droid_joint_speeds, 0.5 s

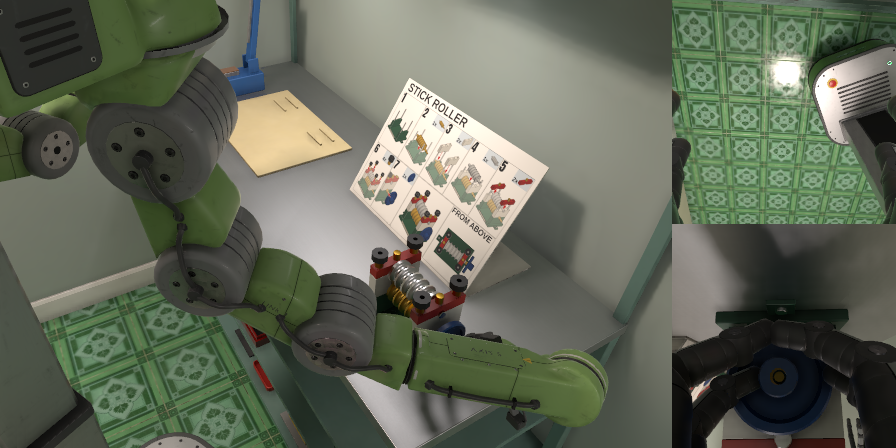R joints 62 7 38 38 162 147 -90, 379 -436 49, 33 69 -64, -91 42 0, 0, tips 18 -11 141, 18 -1 138, -18 35 147, -18 -21 144. L joints 10 -39 96 60 70 -159 127, 417 255 208, 0 0 -100, -38 -92 0, 126, tips 18 74 147, 18 -74 147, -18 -74 147, -18 74 147. Torso joints 759. Base. Camera -214 -596 809, 64 43 -63, 57 -82 2

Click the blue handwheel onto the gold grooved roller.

[-0.04, -0.08, 0.03, 0.08, 0.02, -0.01, 0.06, 1.00, 0.001, -0.041, 0.022, 0.000, 0.050, 0.040, 0.000, 0.049, 0.033, 0.000, -0.050, 0.033, 0.02, 0.01, -0.01, 0.00, 0.01, 0.00, -0.02, 0.00, 0.000, 0.000, 0.000, 0.000, 0.000, 0.000, 0.000, 0.000, 0.000, 0.000, 0.000, 0.000, 0.000, 0.000, 0.000, 0.000]
